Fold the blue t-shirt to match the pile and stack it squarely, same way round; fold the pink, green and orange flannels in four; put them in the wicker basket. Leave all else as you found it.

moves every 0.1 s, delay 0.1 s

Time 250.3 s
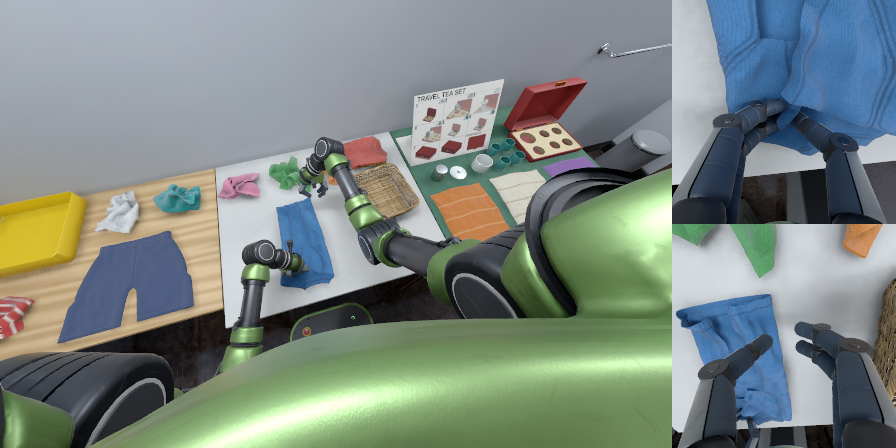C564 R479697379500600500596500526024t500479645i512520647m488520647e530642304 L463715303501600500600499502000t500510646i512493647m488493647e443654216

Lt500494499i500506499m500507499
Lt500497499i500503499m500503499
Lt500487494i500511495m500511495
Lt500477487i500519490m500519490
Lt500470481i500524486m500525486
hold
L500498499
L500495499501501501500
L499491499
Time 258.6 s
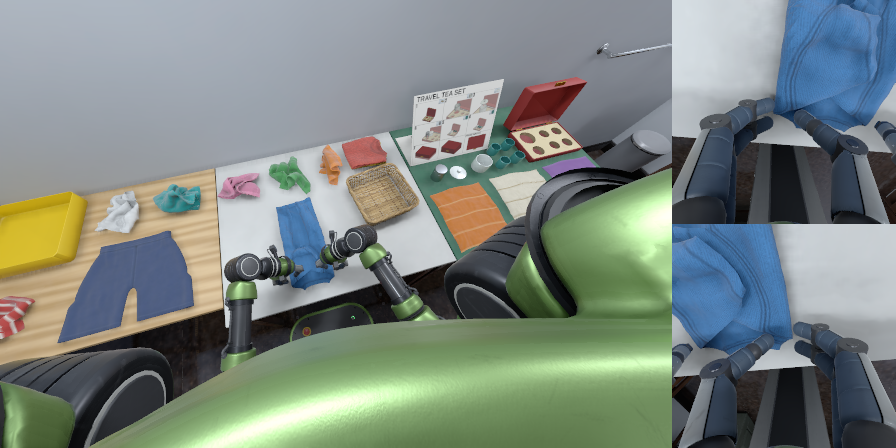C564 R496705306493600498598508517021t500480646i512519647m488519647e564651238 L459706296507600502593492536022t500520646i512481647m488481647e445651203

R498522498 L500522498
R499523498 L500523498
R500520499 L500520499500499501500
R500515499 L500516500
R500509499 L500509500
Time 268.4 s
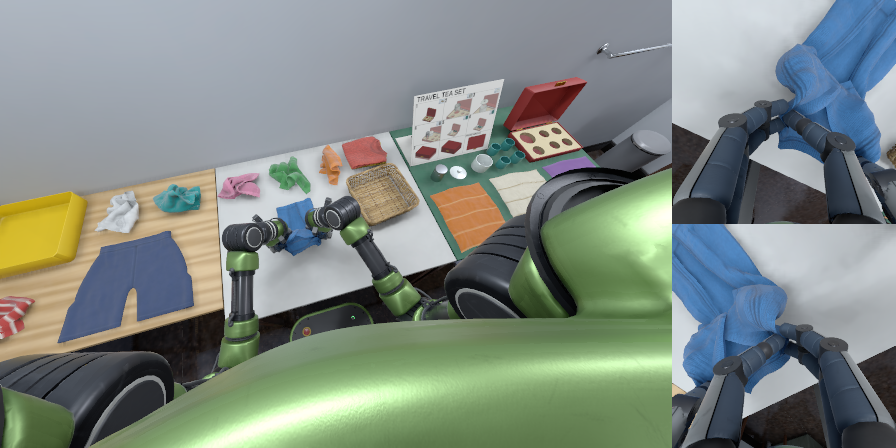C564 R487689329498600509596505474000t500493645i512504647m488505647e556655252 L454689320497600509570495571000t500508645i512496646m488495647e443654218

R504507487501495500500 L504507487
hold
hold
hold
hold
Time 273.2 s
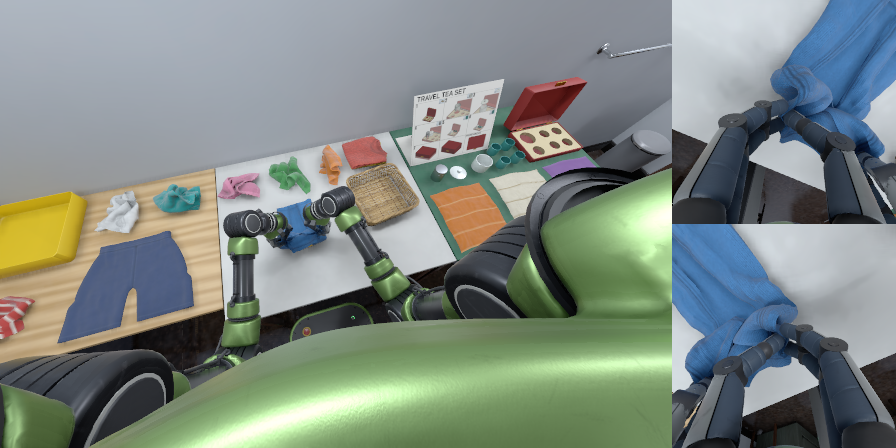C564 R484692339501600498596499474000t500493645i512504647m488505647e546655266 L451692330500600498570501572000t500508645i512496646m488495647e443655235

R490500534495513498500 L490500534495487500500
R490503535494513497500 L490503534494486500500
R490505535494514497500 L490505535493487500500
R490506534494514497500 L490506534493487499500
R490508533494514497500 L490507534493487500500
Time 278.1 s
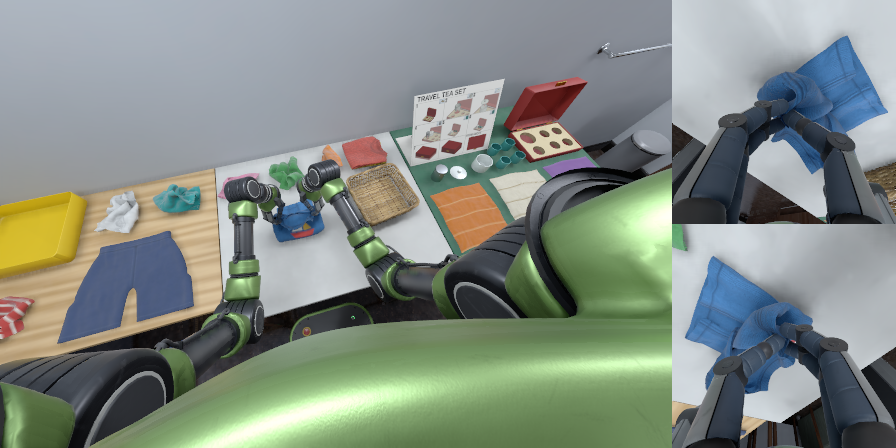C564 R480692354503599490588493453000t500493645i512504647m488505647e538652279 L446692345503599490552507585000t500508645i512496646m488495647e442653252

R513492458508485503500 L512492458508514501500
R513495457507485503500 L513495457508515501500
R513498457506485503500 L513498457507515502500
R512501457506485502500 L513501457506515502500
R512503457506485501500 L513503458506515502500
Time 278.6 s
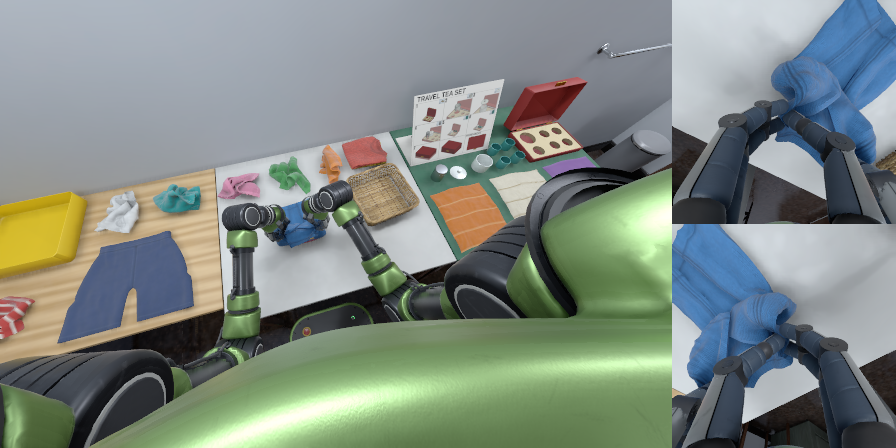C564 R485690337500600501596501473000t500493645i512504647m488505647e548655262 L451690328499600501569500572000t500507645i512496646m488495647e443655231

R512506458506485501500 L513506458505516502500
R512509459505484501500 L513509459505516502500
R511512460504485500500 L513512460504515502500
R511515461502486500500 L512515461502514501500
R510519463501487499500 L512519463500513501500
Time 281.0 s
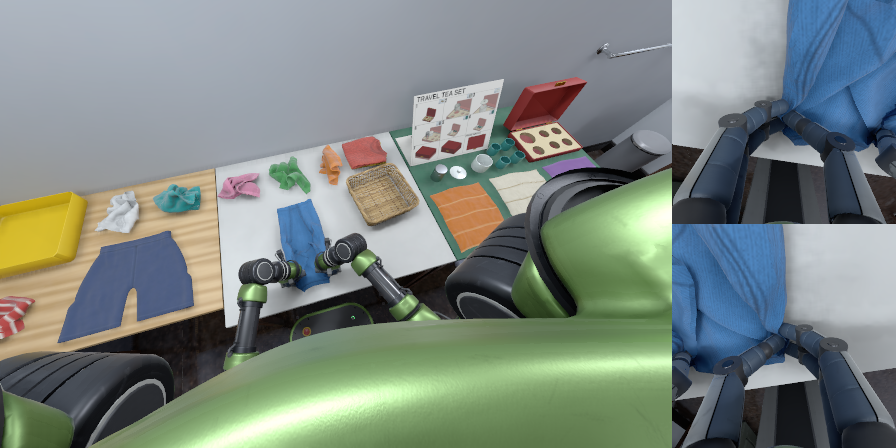C564 R493714304500600500599500514000t500493645i512504647m488505647e566652240 L461714295500600500592500538000t500507645i512496646m488495647e442651203

R501499500t500526484i500477487m500479488 L499500500t500474484i500520489
R502499500t500517490i500486492m500487492 L498499499t500483490i500512493m500513492
R503499501t500499498i500504498m500504498 L497499499t500501498i500495499m500496498
R504499501t500486501i500517500m500515500 L497499498t500514501i500483500m500485500
R504498501t500483502i500518500m500517501 L496498499t500517502i500482501m500483501
R504496500t500485502i500516501m500514501 L496497498t500515502i500485501m500485501
R504493500t500494500i500507500m500506500 L496493499t500506500i500494500m500494500
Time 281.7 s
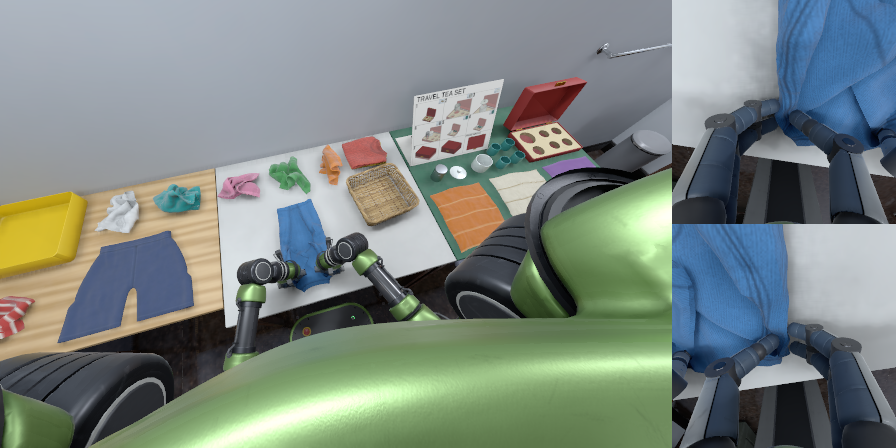C564 R495714304500600500599500514022t500480645i512519647m488519647e566652240 L460714295500600500592500538022t500521646i512481646m488481646e443651202

R505488501i500502500 L496488499t500501500i500499500
R505483503i500499500 L495482500
R506479505 L494479501t500499500
R508477507500502499500 L493478502
R509477510500504499500 L492478504500499500500
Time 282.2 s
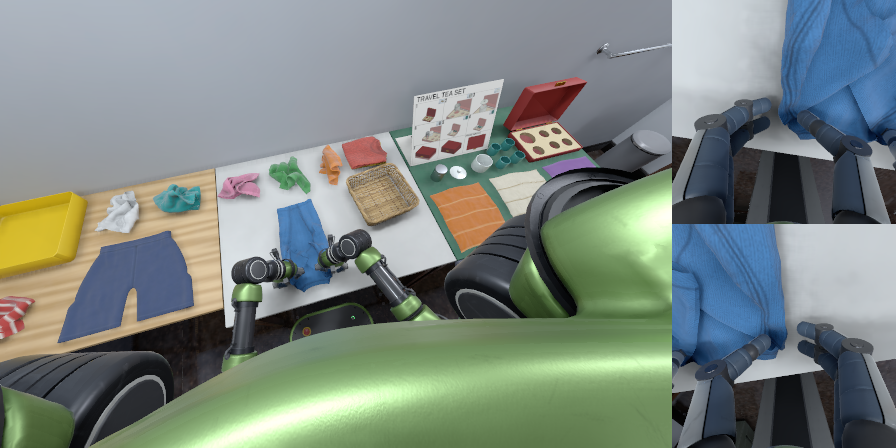C564 R497708306500600500599500514029t500477645i512522647m488522646e565651239 L458708295500600500592500538029t500523646i512478647m488477646e444651202

R510478514500506500500 L492479507500498500500
R510479517500507500500 L492480509500497500500
R510481521501507500500 L493483512
R509484522501507500500 L493486513500497500500
R508488521500506500500 L494490512
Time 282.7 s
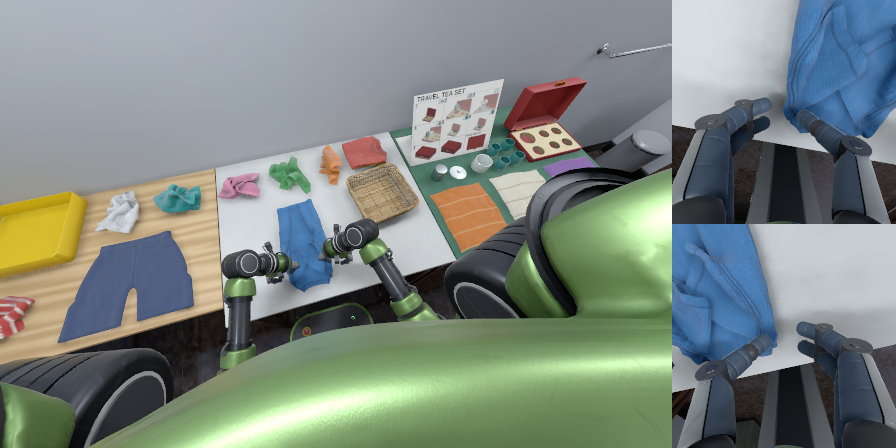C564 R501699312500600500600500506028t500477645i512522647m488522646e561652239 L454700299500600500591500541028t500523646i512478647m488477646e445652206

R506492517 L495493510
R504495511500503499500 L497496506
hold
R501499501
hold
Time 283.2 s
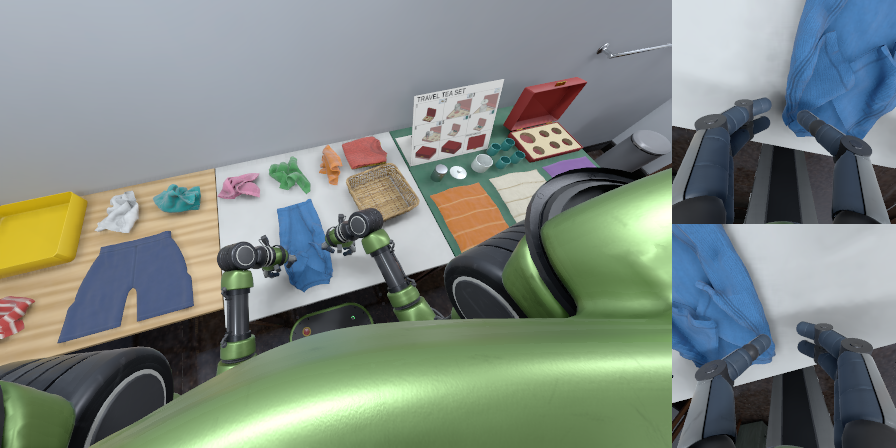C564 R503696318500600500600500500028t500477645i512522647m488522646e559653242 L453698302500600500591500542028t500523646i512478647m488477646e445653209

hold
L502500504500496500500t500501500i500499500m500499500
L505500510500493500500
L508502518500488500500
L510503523500485500500t500501500i500499500
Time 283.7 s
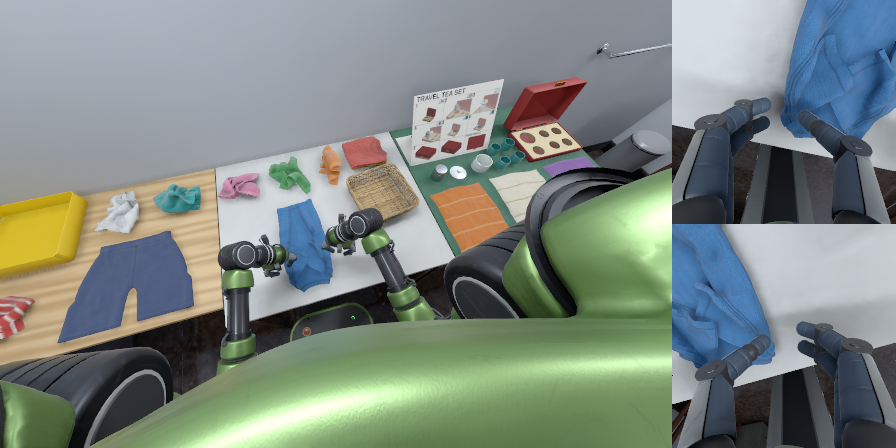C564 R503696318500600500600500500028t500477645i512522647m488522646e559653242 L454698304500600500589500546030t500524646i512477647m488477646e445653211

L511506526500482500500
L512508527500481500500
L512511527500481500500
L512514527501481500500
L511519524501481499500
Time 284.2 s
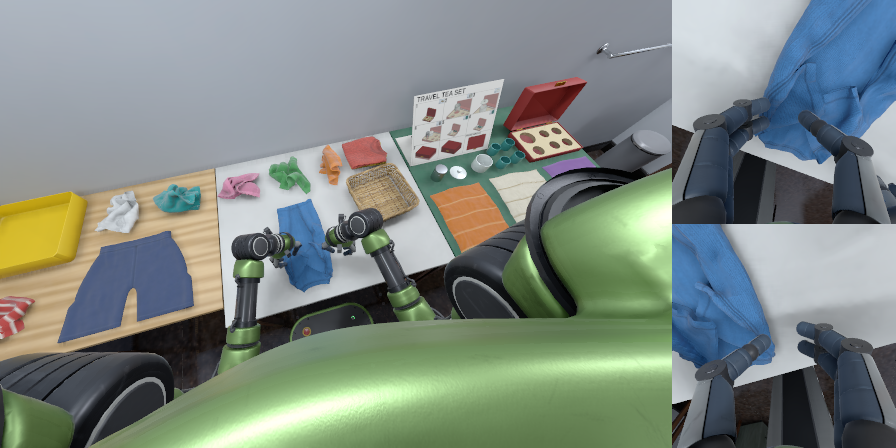C564 R503696318500600500600500500028t500477645i512522647m488522646e559653242 L458701315500600499574501568031t500525646i512476647m488477646e443654219

L510523521502482499500
L506525514501486499500
L504525507501491500500
L501522502
L501519499
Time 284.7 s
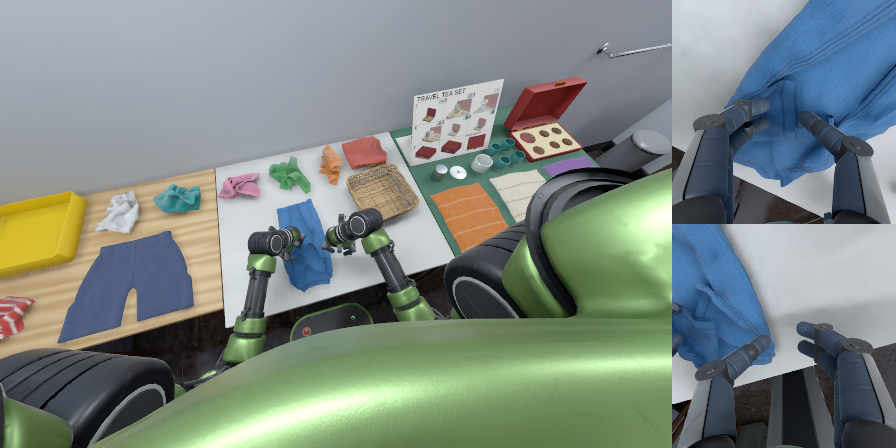C564 R503696318500600500600500500028t500477645i512522647m488522646e559653242 L461711322501600500558499582031t500525646i512476647m488477646e442655222

L500512499
hold
hold
hold
L499500498t500495500i500505500m500504500
L498500497
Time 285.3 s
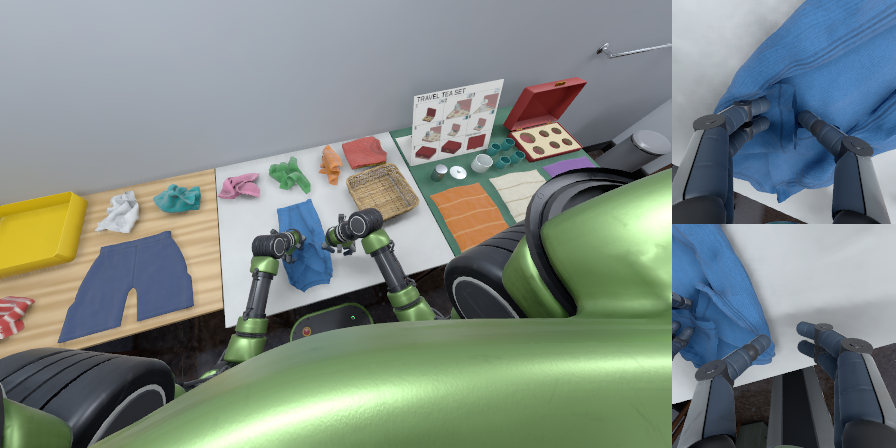C564 R503696318500600500600500500028t500477645i512522647m488522646e559653242 L461715322500600501557499582031t500525646i512477647m488477646e442655222

L498500496t500495500i500505500m500504500
L498500496t500495500i500505500m500504501
L498500496t500495500i500505500m500504501
L497500495t500494500i500505500m500504500
L497500495t500494500i500505500m500505500
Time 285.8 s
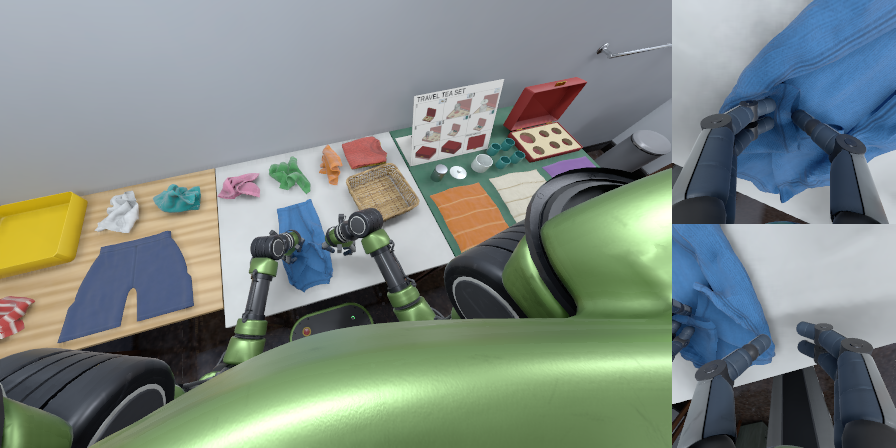C564 R503696318500600500600500500028t500477645i512522647m488522646e559653242 L461715321500600501557499582016t500517646i512484647m488483647e442655220

L497500495t500494500i500505500m500505500
Lt500494500i500505500m500505500
Lt500494500i500505500m500505500
L500500499t500494499i500505500m500505500
Lt500493499i500505500m500505500
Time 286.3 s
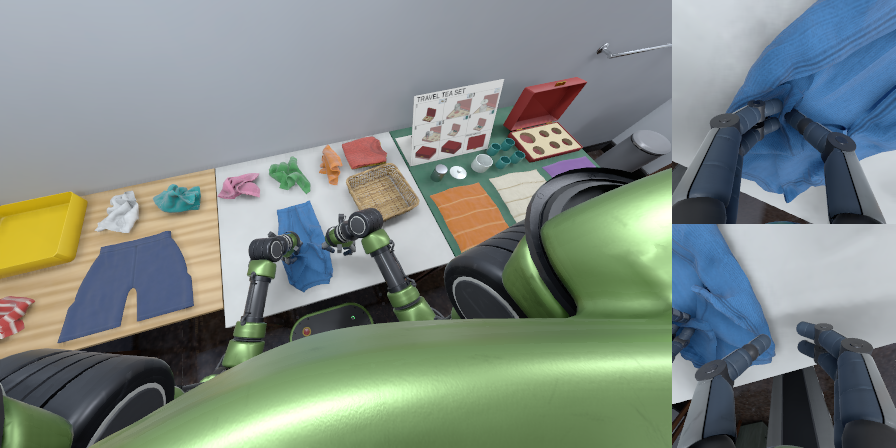C564 R503696318500600500600500500028t500477645i512522647m488522646e559653242 L460715320501600501557499582001t500509646i512491647m488490647e442654219

Lt500493499i500506500m500506500
Lt500498499i500507499m500506499
L500496499500501499500i500505499m500507499
L498491499t500486493i500510495m500510495
L496483499501503497500t500475487i500517491m500517491
L494477498501504496500t500468480i500523487m500522487
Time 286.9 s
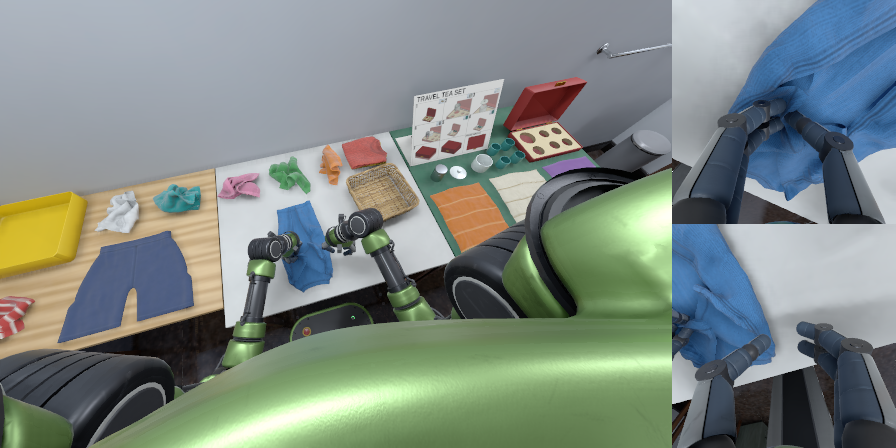C564 R503696318500600500600500500028t500477645i512522647m488522646e559653242 L459713320501600501558499581000t500508646i512494647m488494647e443654219

L491474496502507493500
L487473495504510490500
L483474494505512487500
L480476493506513486500
L478480492507513485500
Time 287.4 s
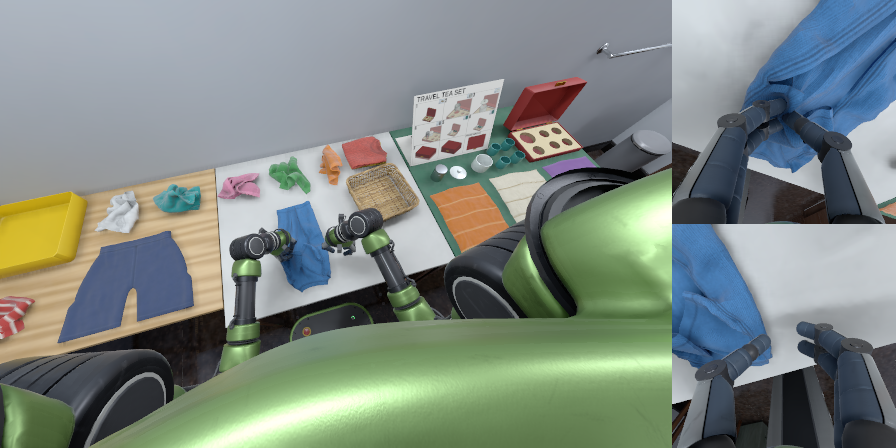C564 R503696318500600500600500500028t500477645i512522647m488522646e559653242 L455703318515599504567487573000t500506646i512494647m488494647e445654218

L477485492508513485500
L477490492509513485500
L477493493509513485500
L477496493509512486500
L478497494509511487500
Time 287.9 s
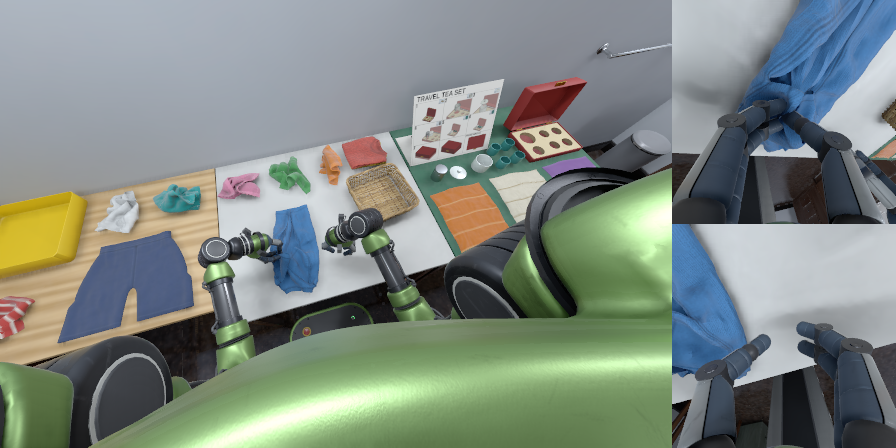C564 R503696318500600500600500500028t500477645i512522647m488522646e559653242 L446697316537592511574464557000t500506646i512494647m488494647e448655222

L481498494507509489500
L486499495505507491500
L491499496503504494500
L496499498
hold
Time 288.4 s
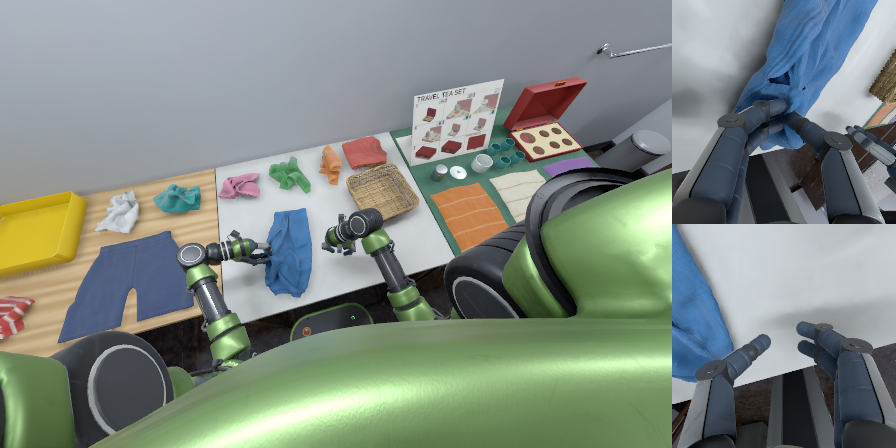C564 R503696318500600500600500500028t500477645i512522647m488522646e559653242 L439697314551585514573449545000t500506646i512494647m488494647e446655227

hold
hold
hold
L503501500499499503500
L506502501497497505500
L511503502495495508500
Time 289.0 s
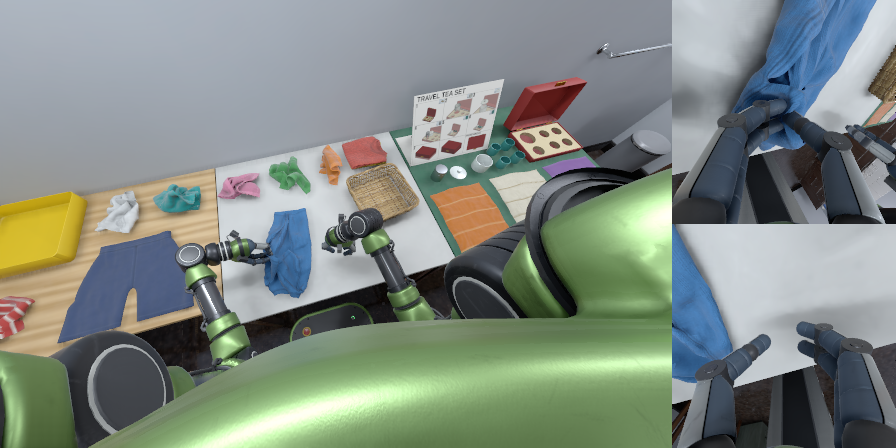C564 R503696318500600500600500500028t500477645i512522647m488522646e559653242 L440697314549586513574451546000t500506646i512494647m488494647e446655226

L514505503494493510500
L517507503493491513500
L518509504492490514500
L519511504493489514500
L518513505493489513500
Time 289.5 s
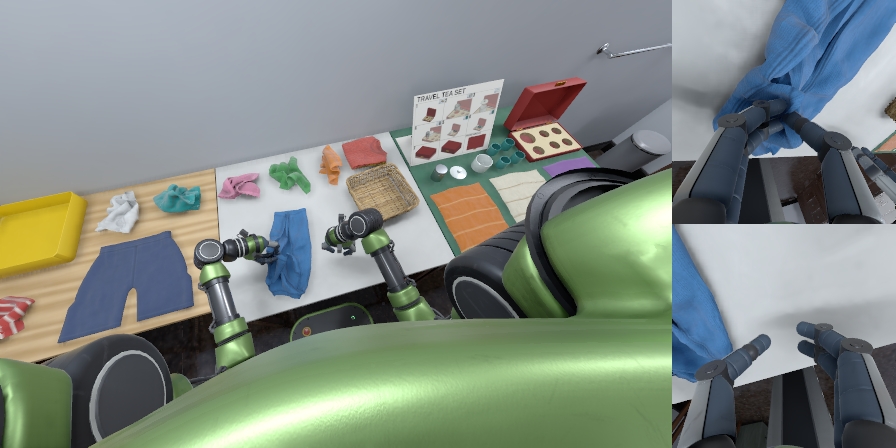C564 R503696318500600500600500500028t500477645i512522647m488522646e559653242 L446700316532594509574469560000t500506646i512494647m488494647e447655221

L518516504494489513500
L517517504494489513500
L516517504495489512500
L515517504495489512500
L514517504496490511500
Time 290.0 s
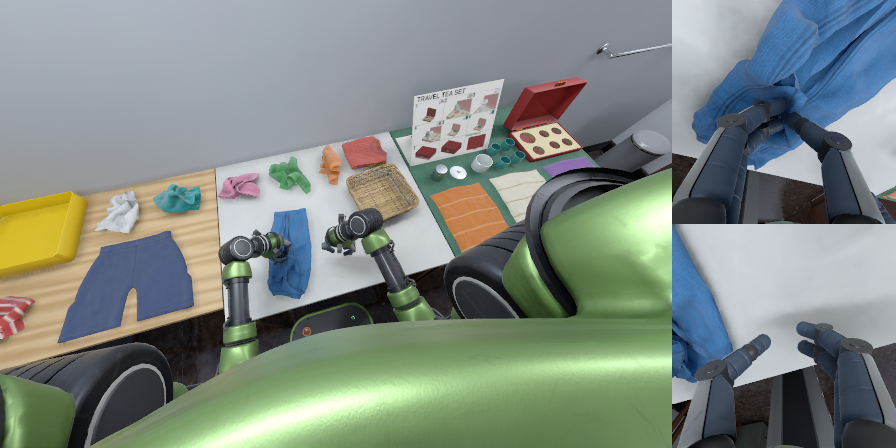C564 R503696318500600500600500500028t500477645i512522647m488522646e559653242 L452708318513599503567489573000t500506646i512494647m488494647e445654217

L513516504497491511500
L510514503498493509500
L508511502499495507500
hold
hold
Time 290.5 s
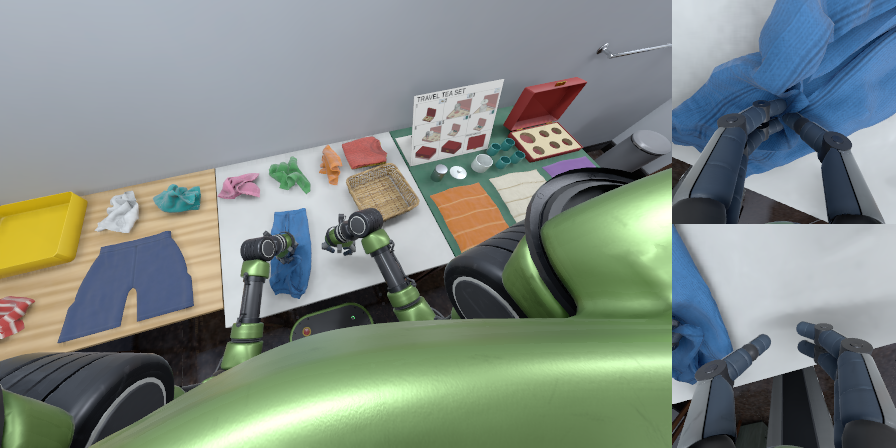C564 R503696318500600500600500500028t500477645i512522647m488522646e559653242 L456713319500600501561499580000t500506646i512494647m488494647e443654219

L501501499
hold
L500501499
L500501499
Lt500474484i500519489m500519490
L500500499499500500500t500491493i500505495m500505495
Lt500511499i500489499m500489499
Lt500518500i500483500m500484500
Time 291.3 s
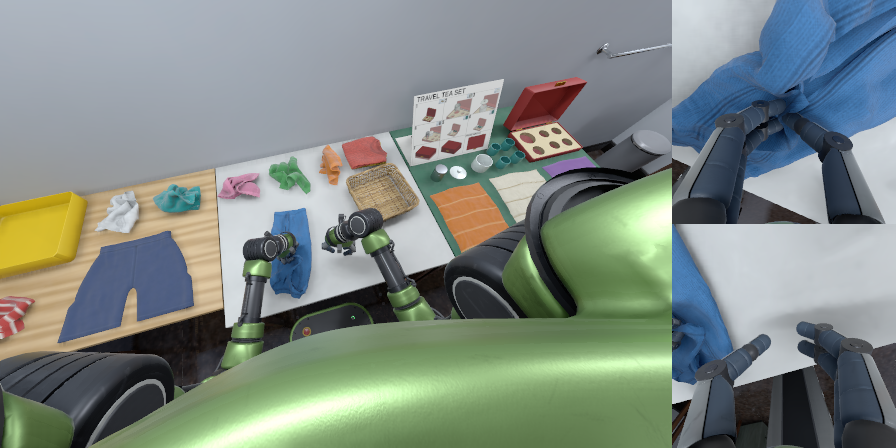C564 R503696318500600500600500500028t500477645i512522647m488522646e559653242 L456714319500600500560500580000t500507644i512492645m488492645e443654219

Lt500520501i500482501m500482501
Lt500511501i500485501m500485501
Lt500503500i500490500m500489501
Li500493500
Lt500495499i500503500m500502500
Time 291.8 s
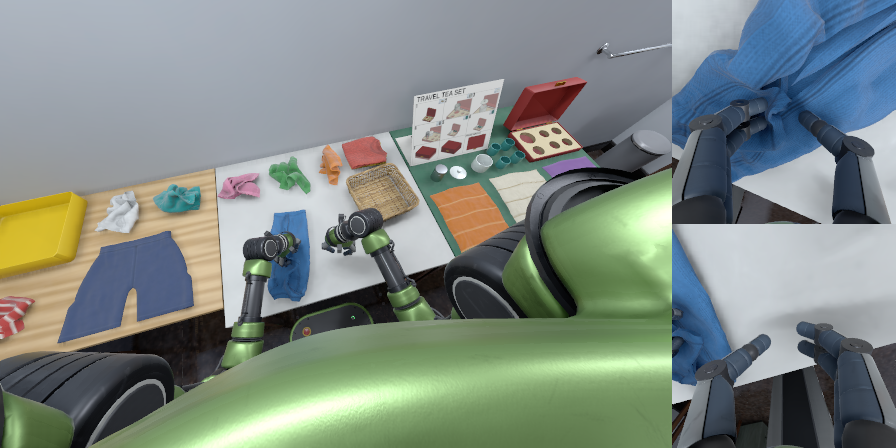C564 R503696318500600500600500500028t500477645i512522647m488522646e559653242 L456714319500600500560500580035t500525645i512472646m488472646e443654219

L500499499t500487496i500513498m500512498
L500497499t500479492i500520495m500520495
L500496499t500480491i500519494m500519494
L500493499t500512504i500493502m500494502
L500488500500502500500
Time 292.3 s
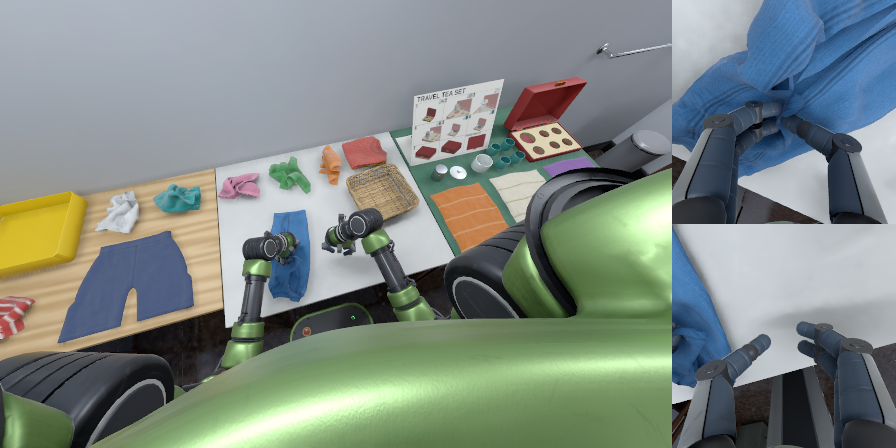C564 R503696318500600500600500500028t500477645i512522647m488522646e559653242 L456713319500600500560500580001t500507639i512489643m488489643e443654219

L499481500500504500500t500519506i500487504m500487504
L498475501501506500500t500507502i500495502m500495502
L495474499501508500500
L491475496500511500500
L483478492500513500500
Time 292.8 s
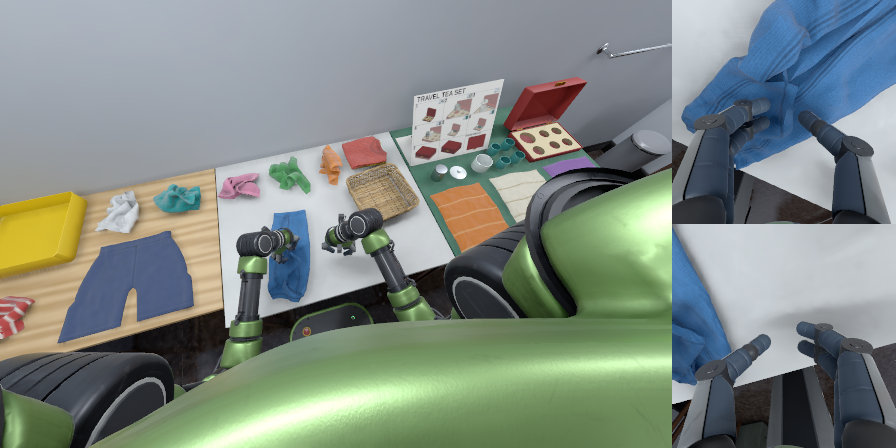C564 R503696318500600500600500500028t500477645i512522647m488522646e559653242 L455704319500600500567500574031t500525646i512477647m488477647e443655220

L475480488500514500500
L468482485500514500500
L464484483500514500500
L462487482499514500500
L461489482499514500500
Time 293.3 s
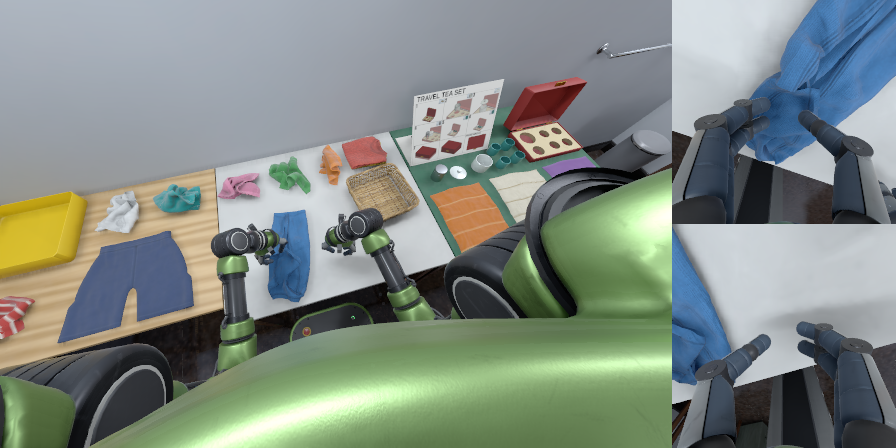C564 R503696318500600500600500500028t500477645i512522647m488522646e559653242 L442696313500600501581499559031t500525646i512477647m488477647e446654220

L462492482499513500500
L464494483500512501500
L466495483500510501500
L469496484500508501500
L472497486500507500500
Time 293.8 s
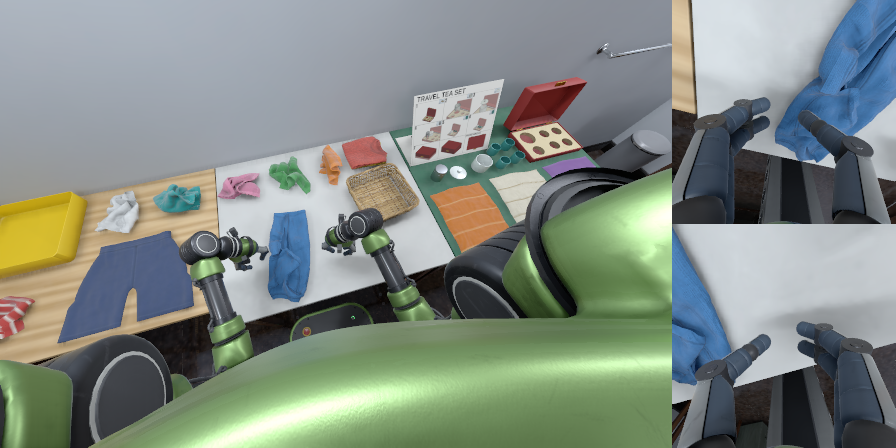C564 R503696318500600500600500500028t500477645i512522647m488522646e559653242 L427694306500600501590500544031t500525646i512477647m488477647e447655222

L477498489499506500500
L484498492
L492499495
hold
hold
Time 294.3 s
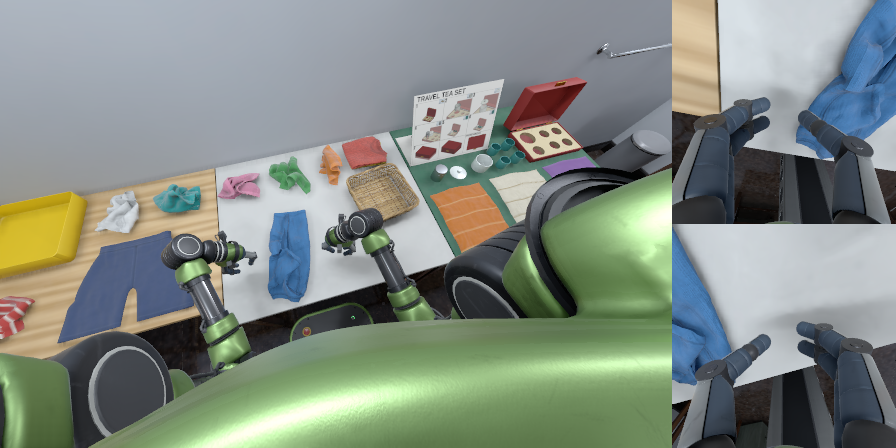C564 R503696318500600500600500500028t500477645i512522647m488522646e559653242 L420693303500600500592500540031t500525646i512477647m488477647e447655224

hold
R495500493t500504500i500495500m500495500 L503500496500502501500t500495500i500506500m500506500
R489500486500499499500 L505501493500504502500
R481501477500499498500t500504500i500495500m500495500 L509502488500506502500t500495500i500506500m500506500
R475502470500499497500i500498499m500498499 L512504486500507503500t500497499i500503499m500504499
R471504466500500496500t500510496i500491497m500492497 L515507484499508503500t500490496i500508497m500509497
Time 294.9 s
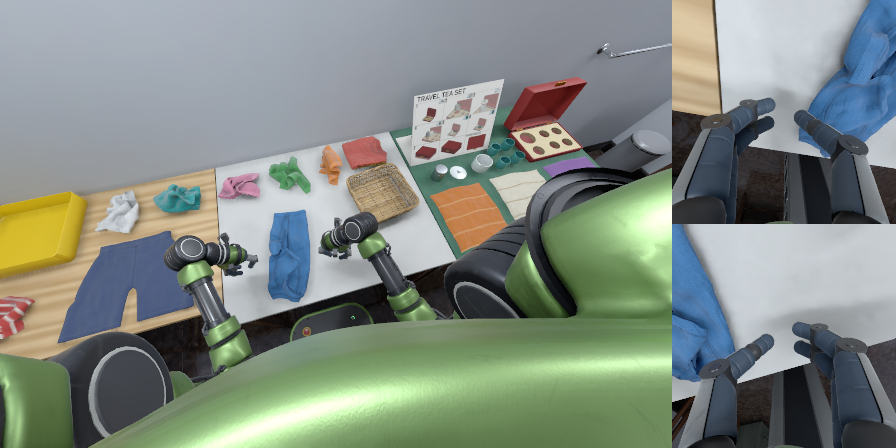C564 R498697312503600500600497501019t500481645i512517647m488517646e562653242 L422694301498600500594502534019t500519645i512483647m488483647e449655221

R470505465500500496500t500502499i500497499m500498499 L516511484499509504500t500497499i500503499m500503499
R470507467500499496500t500508497i500493498m500494498 L515514484499510504500t500494498i500506498m500505498
R471509469500499497500t500499501i500501501m500502501 L515516485499510504500t500503502i500497501m500496501
R472511472500499497500t500505499i500496499m500497500 L515517487499510504500
R473512475500500497500t500495503i500505502m500504502 L515519488499509504500
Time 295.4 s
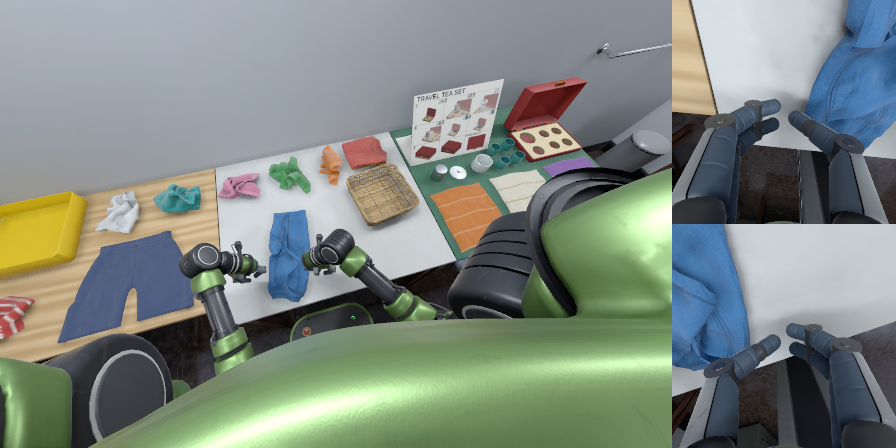C564 R485700299509600500600491502007t500488643i512511645m488513645e566653247 L429700294492600499597508521012t500515645i512486646m488486646e451653213

R475515478500500497500 L514521490499508504500i500498501
R477518481500500498500 L513523490499507503500
R480524484 L512525492
R483528487 L511526494
R487528490 L509524495
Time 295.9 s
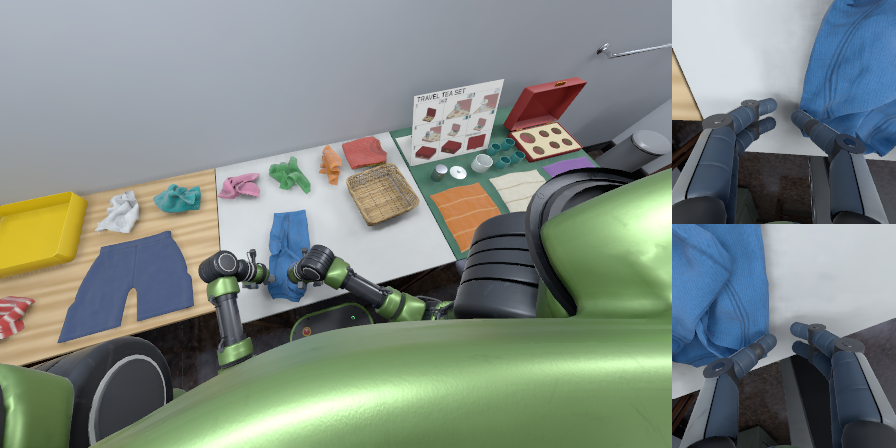C564 R476709291512599500599488502016t500483646i512515647m488516646e564654253 L434710291488599498598512512015t500517645i512484647m488484646e451652208

R491523493500499500500 L507520497
R496515497 L504512497
R501507499 L500506496500499500500
R505502501500498500500 L497502494500498500500
R508501501500498500500 L495501493500497500500
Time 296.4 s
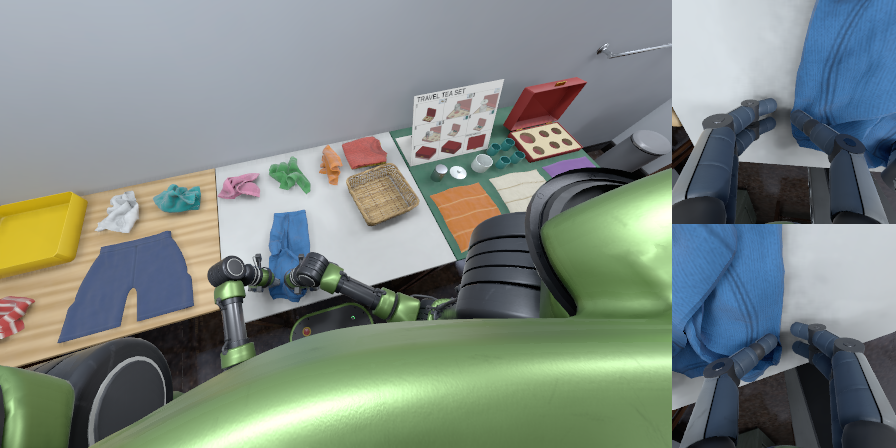C564 R474715290512599501599488503015t500484645i512516647m488516646e563654254 L435715290488599498598512513015t500516645i512484647m488484646e451652207

R510501502500497500500 L494501491500497500500t500502501
R510501502500497500500t500499500 L493501491500497500500
R510501503500497500500 L493501491500497500500
R510501503500497500500 L493501492500497500500t500502501
R509501502 L494501493
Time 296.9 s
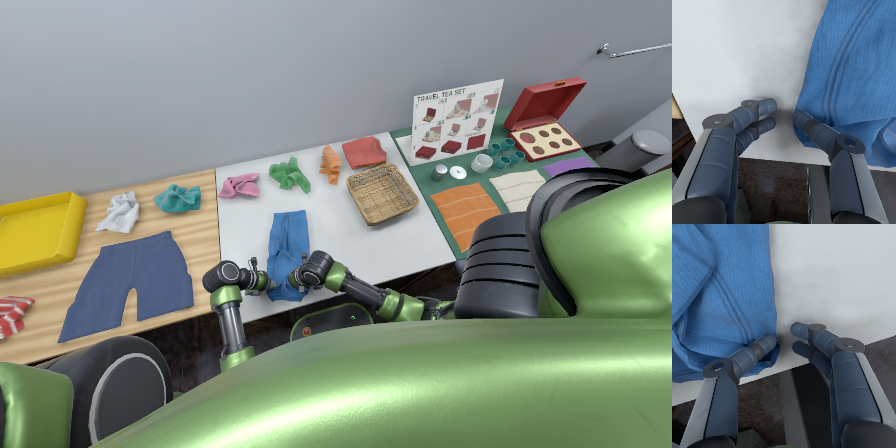C564 R477715291512599501599488507016t500483645i512516647m488516646e565654252 L432715287489599498598512517016t500517645i512484647m488484646e454651205

R507499502500498499500 L495500494499498501500
R505494502 L496495495
R504487502 L495488498
R503479504 L494480501
R503475507500500500500 L494474505t500499500
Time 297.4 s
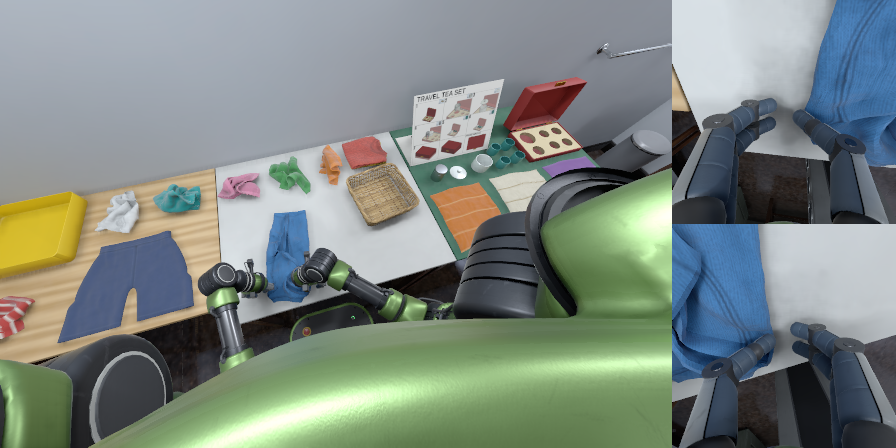C564 R480712292512599501599488509016t500482645i512516647m488516646e566653251 L430712285488599497597512519017t500518646i512484647m488484646e455651205

R504474511500500502500 L495474508501500498500
R505476515500500503500 L495476512501500497500
R506479520499500504500 L494479516501500496500
R506482525499500504500 L494482520501501496500
R506484530499500505500 L493484525501501495500
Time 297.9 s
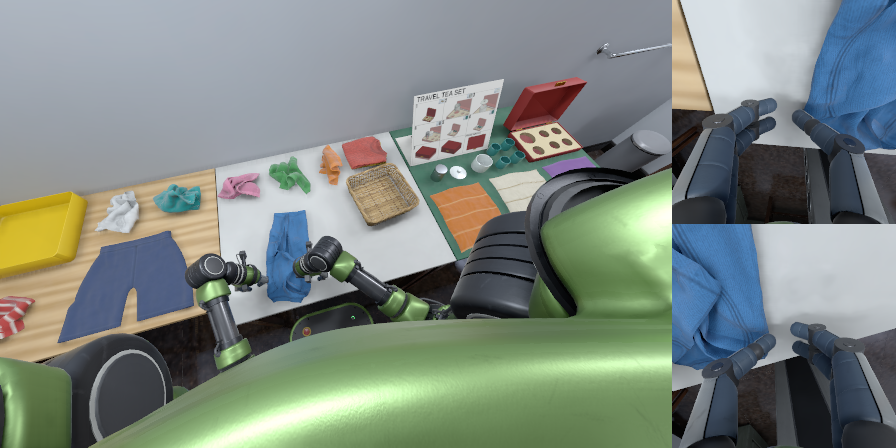C564 R481702299508600500599492509016t500482645i512516647m488516646e564654250 L428702291492600499598508519016t500518646i512484647m488484646e453653211

R507487534500500505500 L493486529501501495500
R507489537500500504500 L492489531500501495500
R507492538500500504500 L493492532501501496500
R507495533500500503500 L494495528500500496500
R506497527500500503500 L495497523501500497500
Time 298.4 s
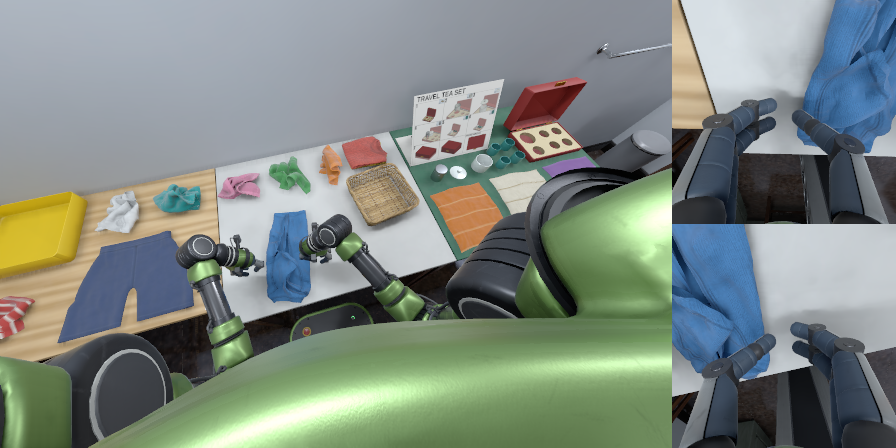C564 R484698314502600500600499509016t500482645i512516647m488516646e557655251 L425698303499600500598502518016t500518646i512484647m488484646e447655224

R504498516 L497498514
hold
hold
hold
hold
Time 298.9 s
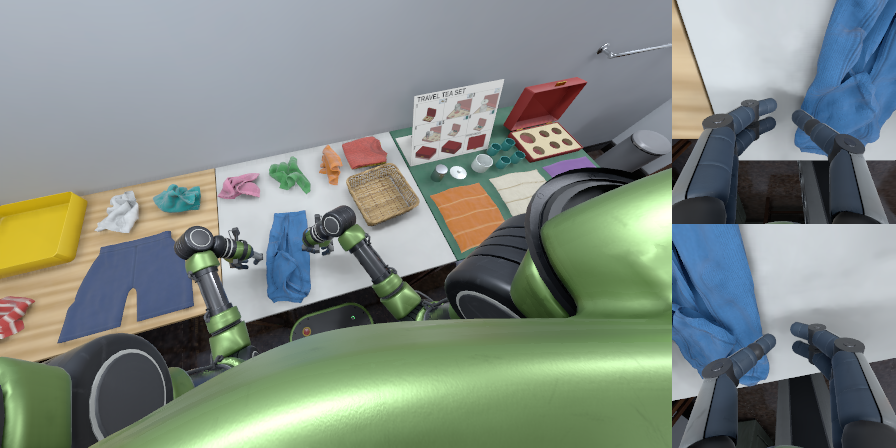C564 R485697318500600500600500509016t500482645i512516647m488516646e555655253 L424697307500600500598500518016t500518646i512484647m488484646e445655228

hold
L504500501500497500500t500506499i500494500m500494500
L508499503500494500500
L513499505500489500500t500504500
L516499506500485500500
L519499508500482500500
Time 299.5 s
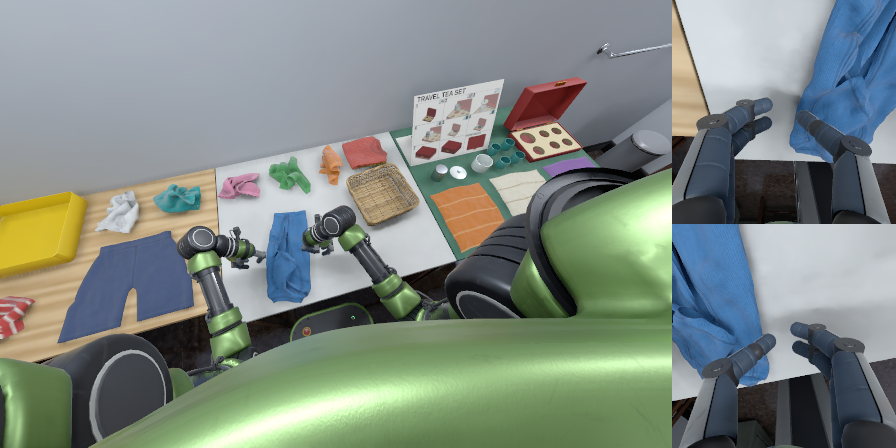C564 R485697318500600500600500509016t500482645i512516647m488516646e555655253 L427697308500600500597500526027t500523645i512478647m488479646e445655226

L522500509500481500500
L523500510501480500500
L523500510501480500500
L523499511501479500500
L524500511501479500500
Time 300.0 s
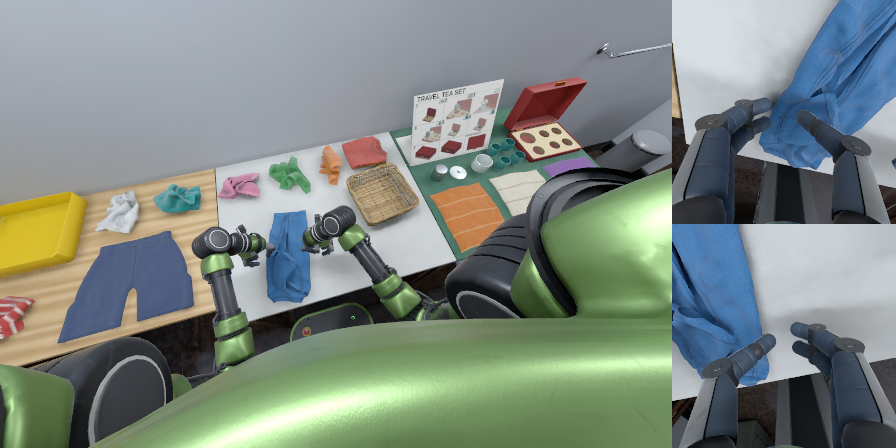C564 R485697318500600500600500509016t500482645i512516647m488516646e555655253 L436698313500600500586500552028t500523646i512478647m488478646e446655222

L526504513501479500500
L527509514501480500500
L525514513500480499500
L522517511500481499500
L514520507501485500500
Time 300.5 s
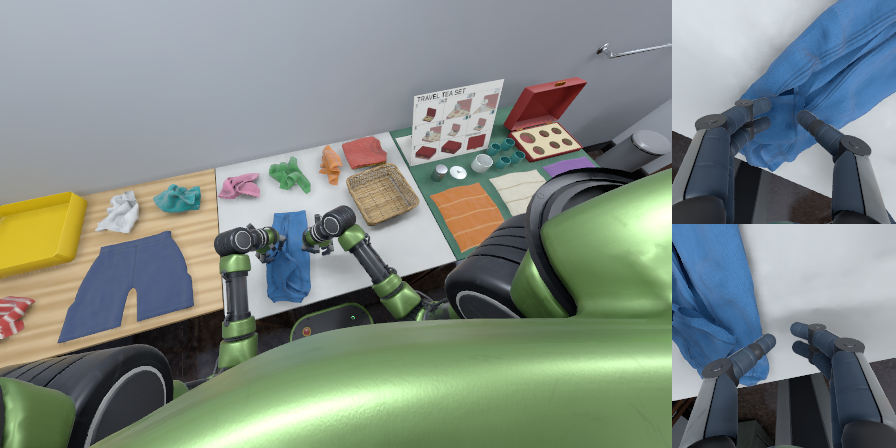C564 R485697318500600500600500509016t500482645i512516647m488516646e555655253 L446701318500600499567500575028t500523646i512478647m488478646e444655220

L508522503501490500500
L503522500
L501519499
L500513499
hold
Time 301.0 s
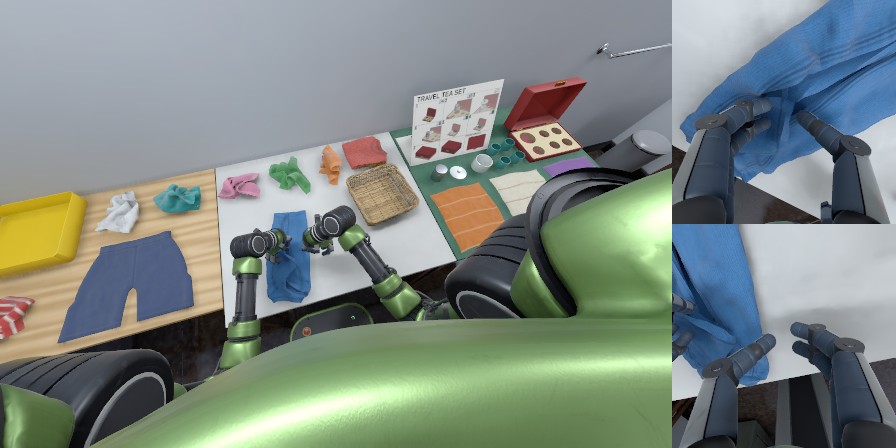C564 R485697318500600500600500509016t500482645i512516647m488516646e555655253 L449710320500600500557500582028t500523646i512478647m488478646e444654219

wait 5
L501499499
hold
hold
L500500498t500494500i500505500m500504500
L499501498
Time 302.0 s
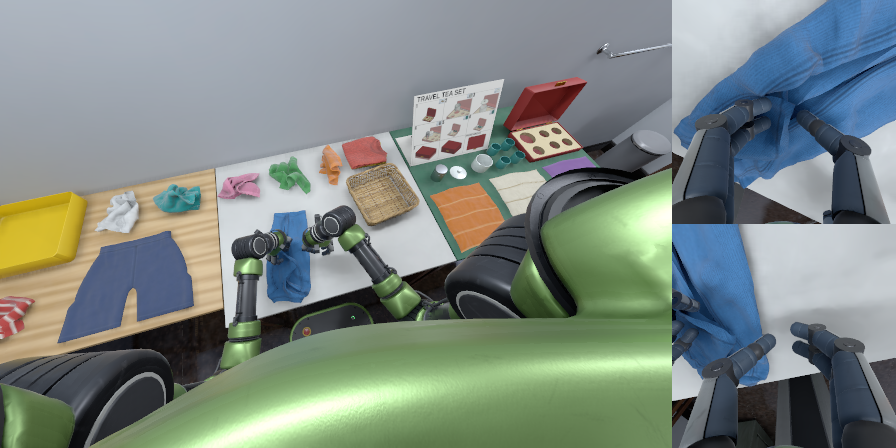C564 R485697318500600500600500509016t500482645i512516647m488516646e555655253 L449711320500600500557500582026t500522646i512479647m488479646e444654219

L498502497t500494500i500505500m500504500
L498501497t500494500i500505500m500504500
L498500496t500494500i500505500m500504500
Lt500494500i500505500m500504500
L499499496t500494500i500505500m500504500
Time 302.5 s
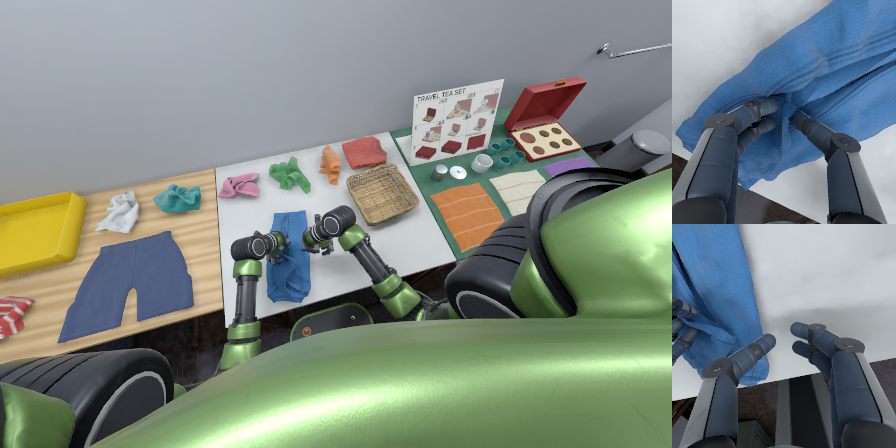C564 R485697318500600500600500509016t500482645i512516647m488516646e555655253 L448711319500600500557500582009t500512646i512487647m488485646e444654218

L499499496t500494500i500505500m500504500
L499500497t500494500i500506500m500504500
Lt500494499i500506499m500505500
Lt500495499i500506499m500505500
Li500506499m500505500
L500499499t500498499i500507499m500506499
